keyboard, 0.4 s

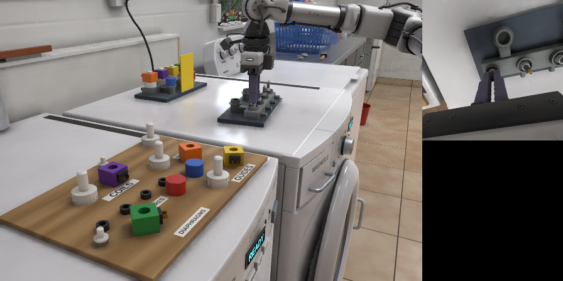R 111 249 949, 1 100 -1, 34 0 94, 7. Base. Camera 317, 0 36 93, 100 0 0

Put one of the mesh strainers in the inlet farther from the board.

> r4 z11
